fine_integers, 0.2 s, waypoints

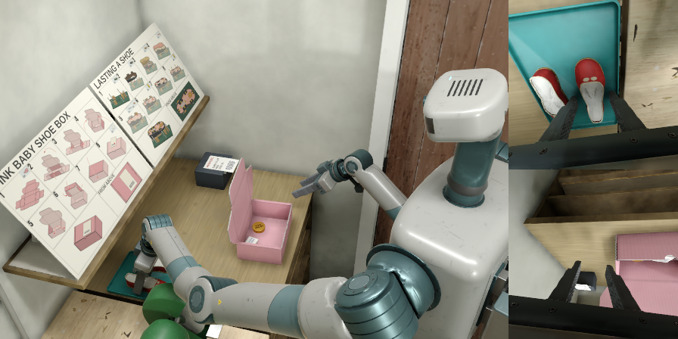R 659 -348 986, 71 15 -68, -20 98 0, 50. L 830 210 906, 30 15 -94, -44 90 0, 64. Base. Camera -138 740 2159, 53 -57 -63, -75 -66 -4
65856,-34751,98632,-2295,23154,1039,5031,82995,20980,90633,-6257,27309,1144,6416,0,0,0

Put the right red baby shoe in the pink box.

65871,-34752,98628,-2297,23152,1036,5031,83014,20950,90614,-6256,27306,1137,6416,7,-7,2
